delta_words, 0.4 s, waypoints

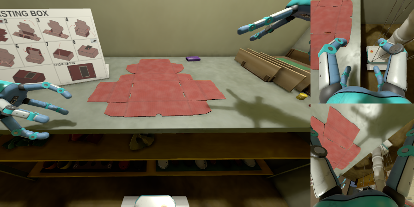R 296 87 280, -27 96 -3, -11 -6 -99, 126, tips 0 -105 99, 104 0 100, 0 104 100, -104 0 100. L -250 195 169, 81 58 -1, 41 -58 -71, 93, tips 0 53 124, 53 0 123, 0 -53 123, -53 0 123. Base. Head 0 43. Camera 270, 0 68 73, 100 0 0

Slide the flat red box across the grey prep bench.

R left 50 down 34 away 37 tipaway 8 ccw 33 tipleft 2t500499500i501500498m500501498r499500498 L right 0 close 1t500499500i500500500m500500500r500500500 B500500500
